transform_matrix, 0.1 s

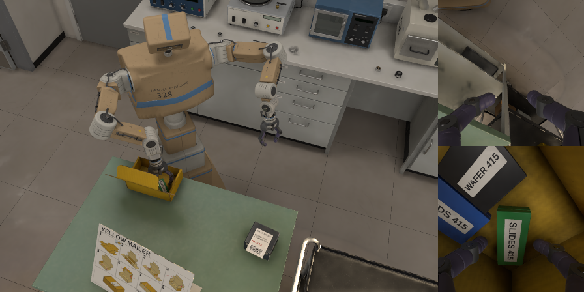R 415 -215 884, 26 1 -97, -3 100 0, 57, tips 0 -38 147, 0 36 147. L 468 330 1002, 17 5 -98, 2 100 6, 39, tips 0 28 146, 0 -27 146. Base. Camera 1432 -400 2506, -55 26 -79, 42 91 1
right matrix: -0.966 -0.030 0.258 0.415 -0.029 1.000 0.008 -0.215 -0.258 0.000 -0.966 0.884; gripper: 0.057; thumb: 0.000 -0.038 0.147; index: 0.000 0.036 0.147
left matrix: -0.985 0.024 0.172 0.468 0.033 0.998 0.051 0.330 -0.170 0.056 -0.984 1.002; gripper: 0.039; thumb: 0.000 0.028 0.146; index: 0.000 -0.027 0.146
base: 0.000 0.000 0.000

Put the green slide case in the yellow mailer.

right matrix: -0.966 -0.029 0.256 0.415 -0.029 1.000 0.006 -0.215 -0.256 -0.002 -0.967 0.913; gripper: 0.016; thumb: 0.000 -0.016 0.141; index: 0.000 0.007 0.139
left matrix: -0.985 0.024 0.173 0.468 0.033 0.998 0.051 0.330 -0.171 0.056 -0.984 1.002; index: 0.000 -0.028 0.146
